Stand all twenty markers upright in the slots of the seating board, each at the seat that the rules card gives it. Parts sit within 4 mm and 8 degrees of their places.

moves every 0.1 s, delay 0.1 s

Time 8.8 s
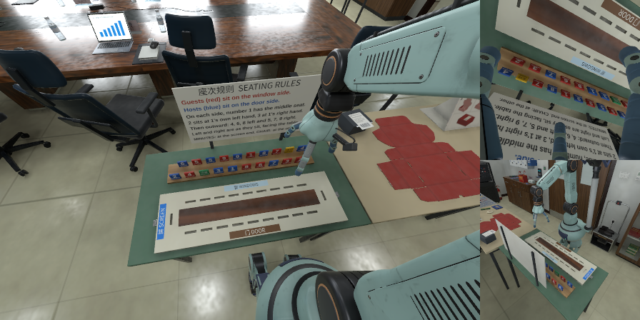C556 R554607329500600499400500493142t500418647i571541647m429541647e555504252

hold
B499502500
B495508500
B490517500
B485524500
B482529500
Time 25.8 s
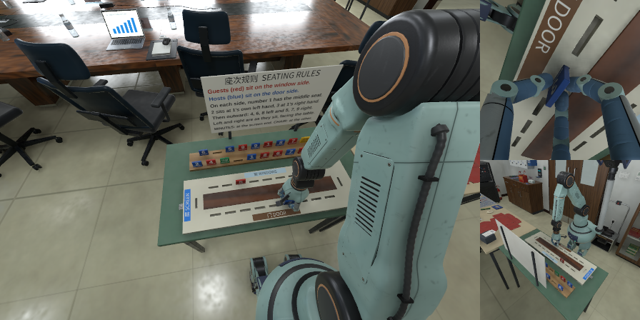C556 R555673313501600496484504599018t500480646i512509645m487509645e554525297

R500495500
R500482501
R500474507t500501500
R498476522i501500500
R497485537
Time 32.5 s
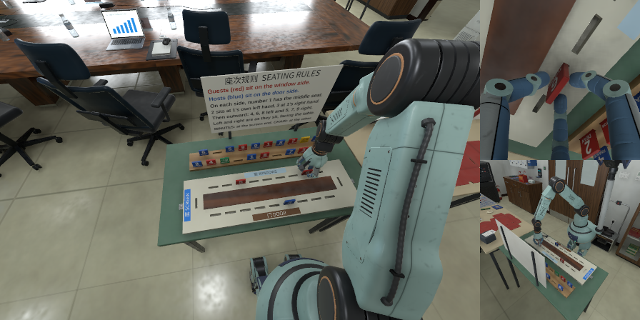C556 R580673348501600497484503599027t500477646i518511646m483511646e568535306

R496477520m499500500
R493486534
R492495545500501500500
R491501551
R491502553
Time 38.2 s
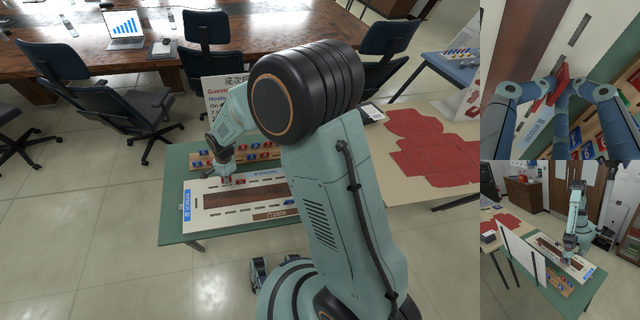C556 R489665335501600497484503599003t500487645i506506644m495506643e521532295

hold
hold
R501505497
R501510495501500499500
R501513497
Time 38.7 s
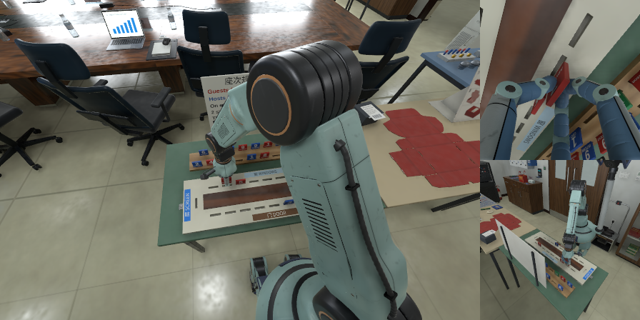C556 R489665335501600497484503599003t500487645i505506644m495506643e521533296

R500514500
R500515500
R500514500
R501510500
hold
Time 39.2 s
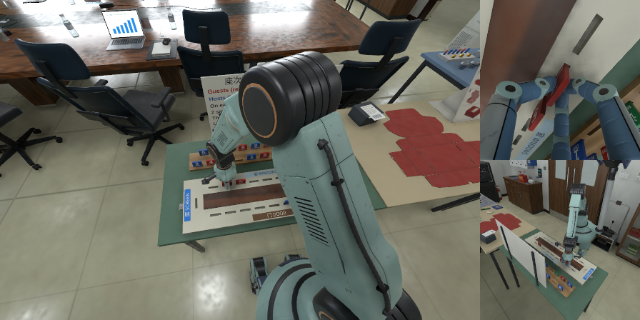C556 R489673334502600498484502599002t500488645i506506644m495506643e519537299

R500501500
hold
Rt500516491i483488487m517488487
Rt500506497i494496496m506496496
R500501501t500499500i501500500m499500500
Rt500497500i503502500m498502500
Rt500496500i504502500m496502500
Rt500492500i508504501m491504501
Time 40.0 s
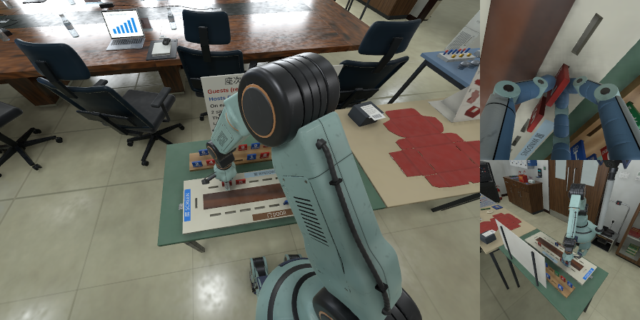C556 R489674334501600498484502599007t500485646i507507644m493507644e518537299

Rt500492501i509503502m490503502
Rt500497501
R500492500i505501502m495501502
R500479501i503501501m497501501
R501474509
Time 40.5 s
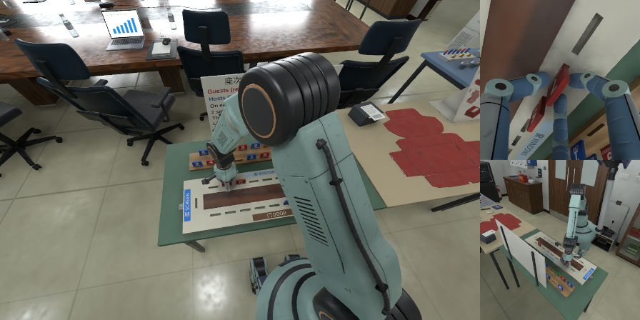C556 R489673334501600498484502599025t500478646i517510646m483510646e519537298

R501478523
R501487537
R501495547
R502501553
R502502554500500501500
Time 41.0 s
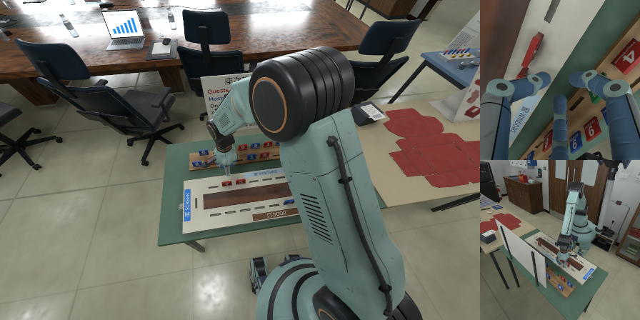C556 R490663349501600498484502599027t500478646i519511646m481511646e522537301

R502502553
R502502552
R502503546
R502502535
R501501522
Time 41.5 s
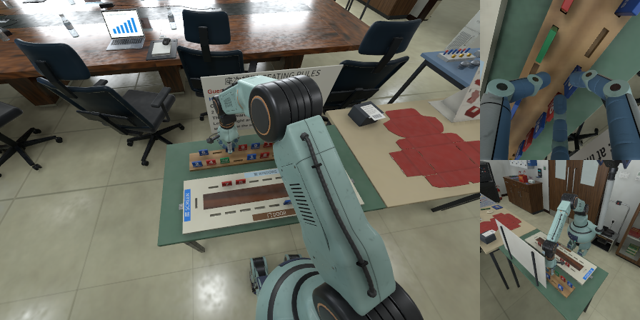C556 R491664375500600497484503599027t500478646i519511646m481511646e523554313

hold
R500500502
hold
hold
R499506500
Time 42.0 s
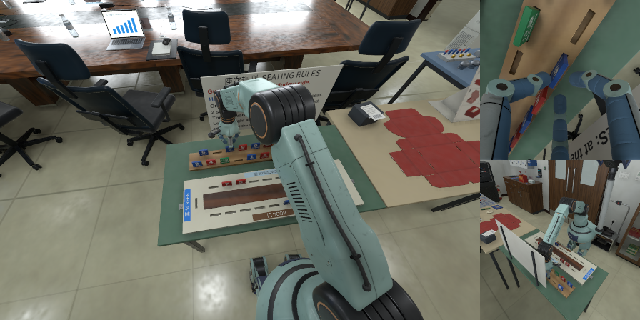C556 R491665383500600498484502599027t500478646i519511646m481511646e523559316

R499511500t500505500i496498500m504498500
R500515500
R500515501t500505500i496497500m504498500
R500512500t500505500i496497500m504498500
R500510500t500505500i496497500m504498500
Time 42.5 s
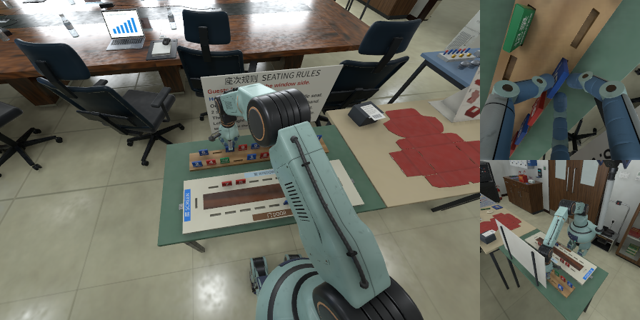C556 R491671383500600498484502599018t500484646i515509647m485509646e522562317

R500506500t500505500i496498500m504497500
R500502500t500499500i500500499m504497500
Ri501500500m504497500
Rt500510495i489493494m510493494
Rt500521489i478487486m519488486
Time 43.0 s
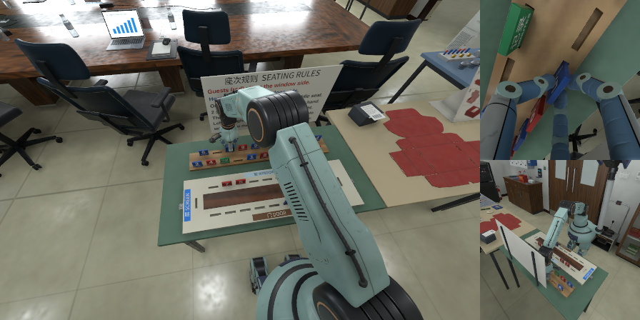C556 R491673383500600498484502599012t500485647i513508646m490507647e522564317

Rt500527484i472483478m525484478
R500497500i479484483m521484482
R500485501t500524485i481484484m519485483
R501473500t500522487i482484485
R508468493i483484485m518484484
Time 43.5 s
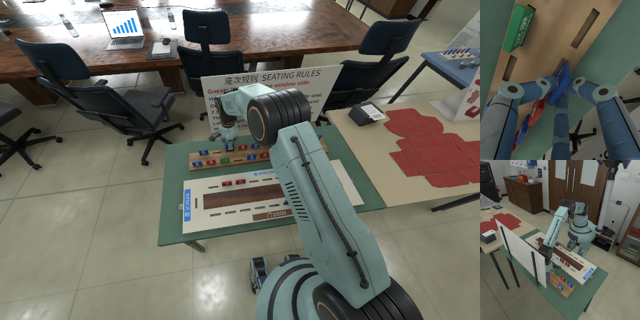C556 R491669383500600498484502599003t500488646i505506644m494506644e522562317

R517468485
R529479476i484484486m517484485
R538491469
R542498465i485483486m516484485
R542499464m516483485
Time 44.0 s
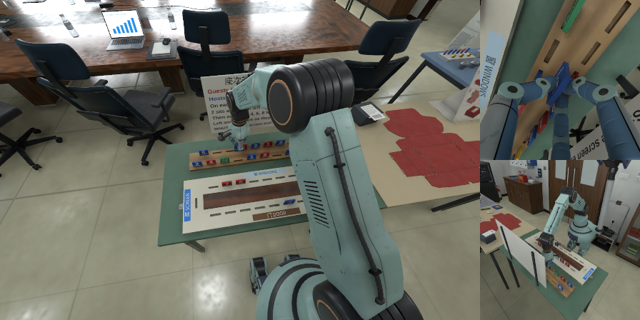C556 R505658371500600498484502599003t500488646i505506644m494506644e530544309

R542500465
R542500465i486483487m515483486
R543500464i486482487
R542500465
R542500465
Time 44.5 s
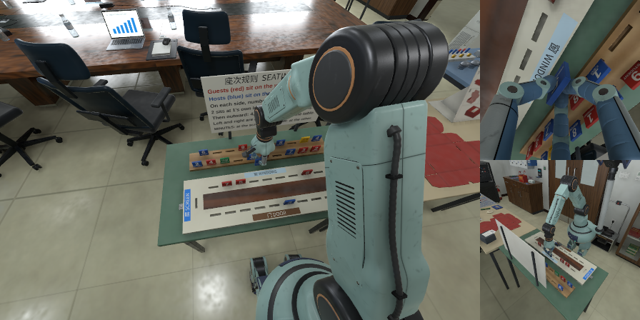C556 R526658354500600499484501599003t500488646i505506644m494506644e541529300

R542500465
R542500465i488482488m514483487
R543500465499500499500
R543500465i489482488m513483487
R542501465
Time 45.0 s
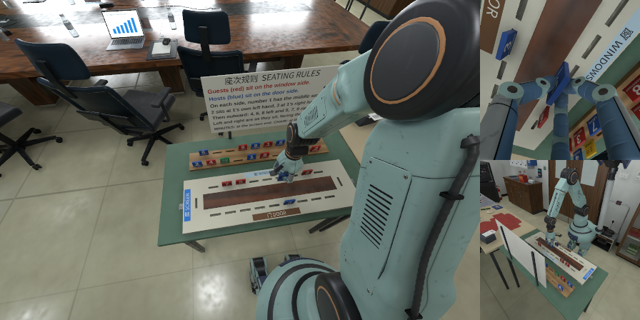C556 R551658332500600498484502599003t500487646i505505644m494505644e552520290

R540504466i490482489m512484488
R538508468
R527515478
R514519489
R506514496t500523486i491482490m511483489
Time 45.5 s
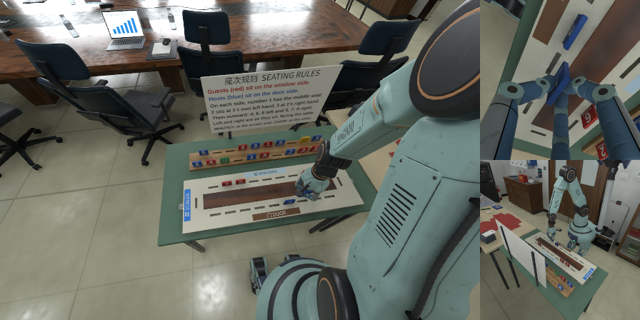C556 R569662317500600498484502599003t500487646i506505644m494505644e561518287

hold
hold
hold
R500504498501500500500i492482490m510483490
R500509496
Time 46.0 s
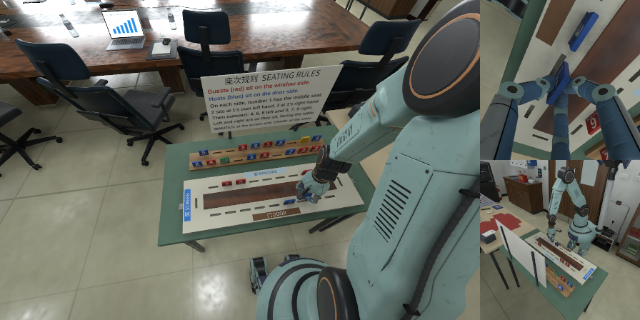C556 R570665316500600498484502599003t500487646i506505644m494505644e562520290

R500511496
R500511498t500521488i482488485m518488485
R500510500
R500509500t500520488
R500509500i483487486
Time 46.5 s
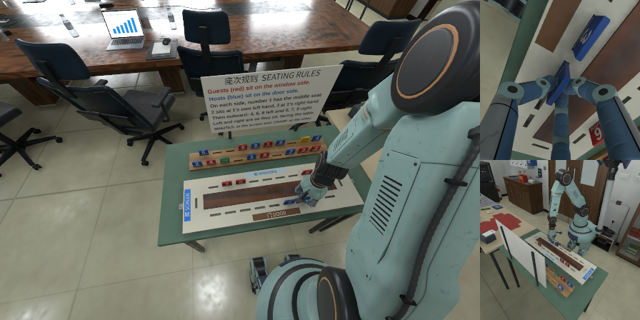C556 R570671315500600498485502599003t500488646i505506644m494506644e563523294

R500508501
R500505500t500521488i482487485m518487485
hold
Rt500521488i481486484m519486484
hold
Rt500516491i485489488m515489488
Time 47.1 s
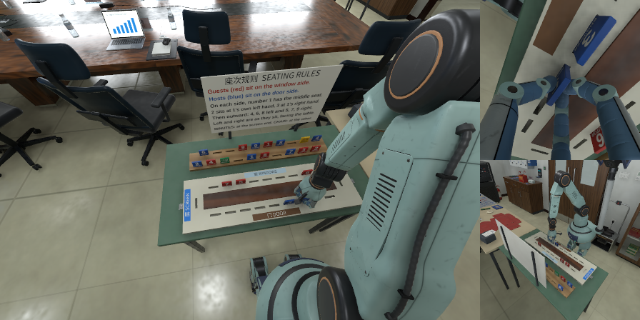C556 R570673315500600498484502599003t500488646i505506644m494506644e564525297

R500501501t500506498i495496497m506496497
Rt500499500i501501500m499501500
Rt500497500i503501500m497501500
R500501501t500495500i504502500m496502500
Rt500491500i509503501m491503501
Ri510503502m491503502
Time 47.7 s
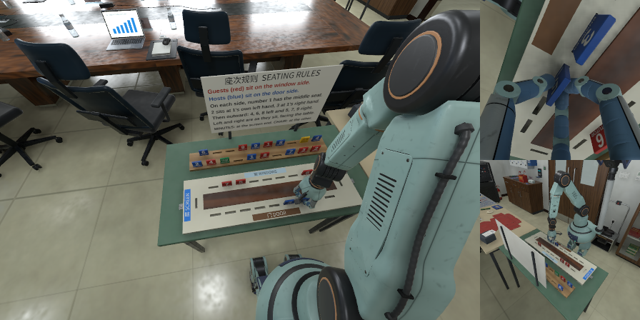C556 R570673315500600498484502599011t500483647i509508644m491508645e564526297

Rt500496500i508502502m493502502
R500493500m496501501
R500481500t500501500i503501501
R498475507
R496477519m499500500
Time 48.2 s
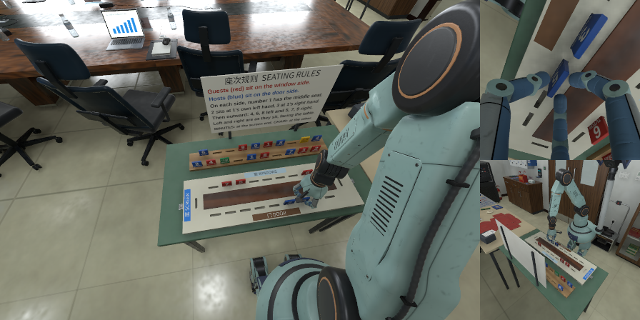C556 R570668316500600499484501599027t500478647i518511646m482511647e563523293

R494485533
R492494544
R491499550
R490501551
R490502551
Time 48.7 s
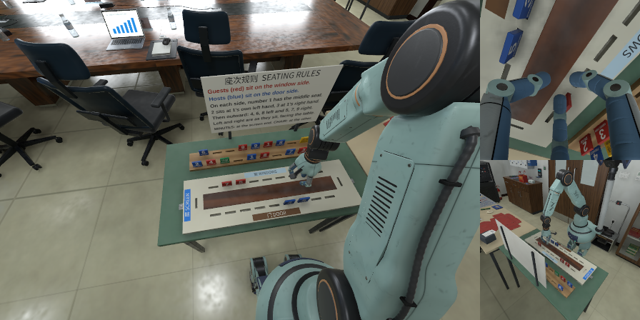C556 R566663337500600498484502599027t500478647i519511646m481511647e560523294

R491502550
R491502550
R491502550
R490501550
R490501550
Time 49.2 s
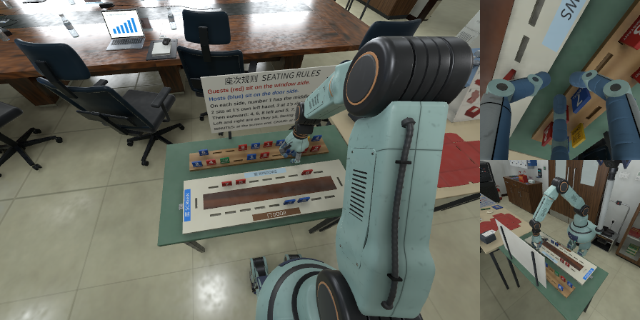C556 R562664362500600498485502599027t500478647i519511646m481511647e558535307

R491502550
R491502549500500500500
R492501542
R494501532
R497501520
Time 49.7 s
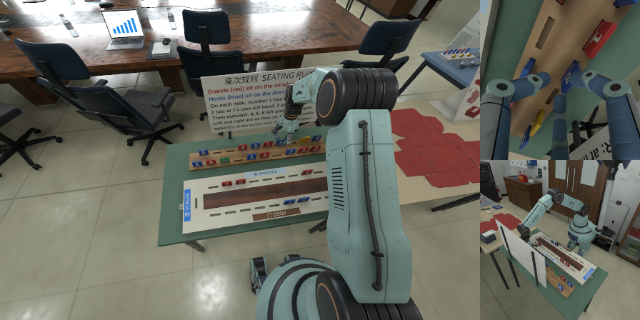C556 R557664388501600497484503599027t500478647i519511647m481511647e555551318

R498500508
R499500502
hold
hold
R500505500
R500511500t500505500i496497500m504498500
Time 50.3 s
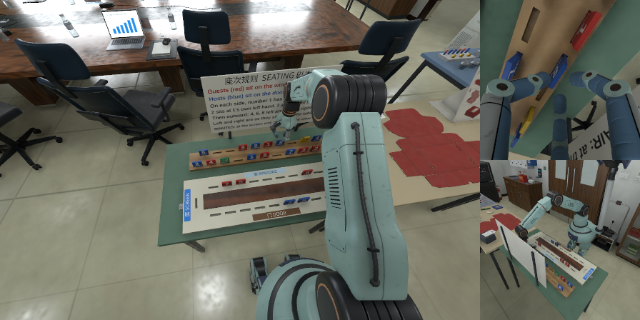C556 R556665393500600497484503599027t500478647i519511647m481511647e555556321

R500515501
R500515501t500505500i496497500m504498500
R500513500t500505500i496497500m505497500
R500510500t500505500i496498500
R500506500t500505500i495498500m505497500
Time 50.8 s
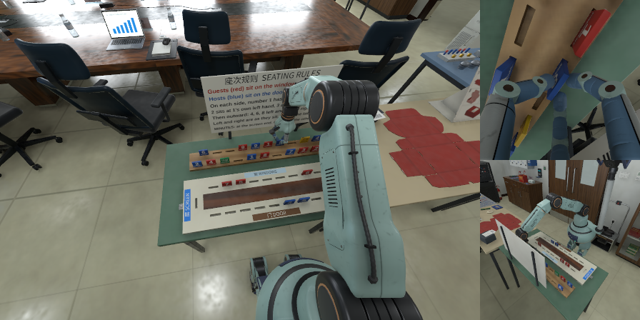C556 R556672393500600497484503599016t500484647i514508647m486508647e555560323

Rt500501499i499499499m501499499
Rt500509495i489493493m512493493
Rt500518490i479487485m521487485
Rt500523486i474484480m526484479
Rt500523485
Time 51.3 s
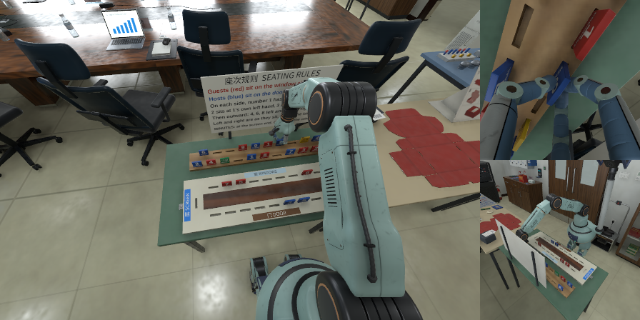C556 R556673393500600497484503599004t500487646i507506644m494506644e555561323

R500497500t500524485
R500485500m521485482
R499472499
R493467491
R484469481t500523486i478485481m522484481
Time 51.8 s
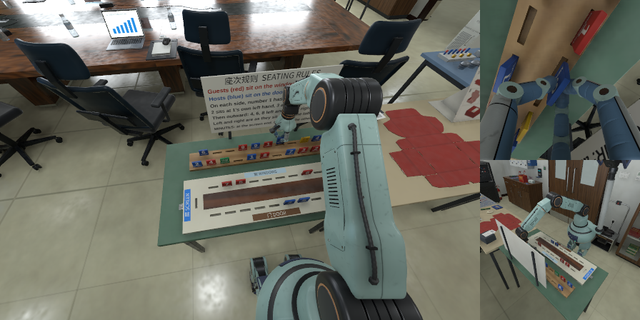C556 R556667393500600498484502599003t500488646i506506643m495506644e555556321

R474480470
R467492461
R463498457
R463499457
R464500457
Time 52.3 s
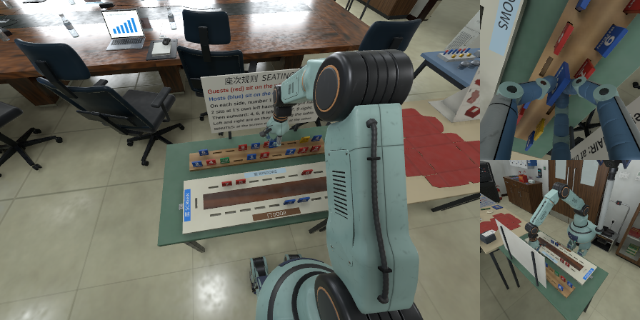C556 R541658376501600498484502599003t500488646i506506643m495506644e548540310

R464500457
R463500457
R463500457
R463500457
R463500456
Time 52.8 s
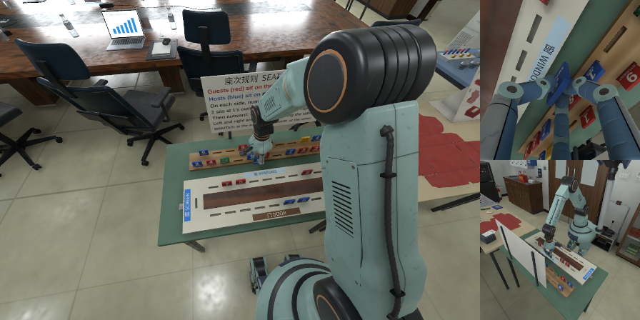C556 R521658353501600498484502599003t500488646i505506643m495506644e539529299

R464500457
R463500457
R463500457
R463500457
R463500457
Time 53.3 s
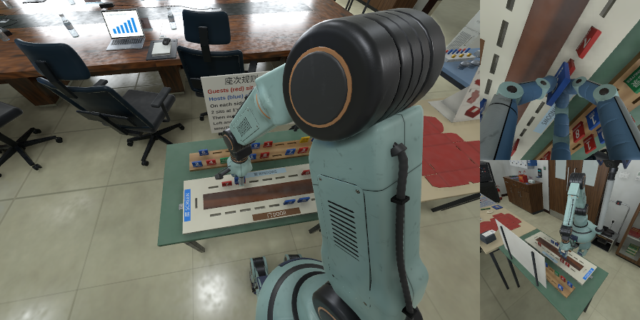C556 R503658331501600498484502599003t500488646i505506643m495506644e530524289

R463501457
R464503458499500501500
R466507461
R476514472
R486519483
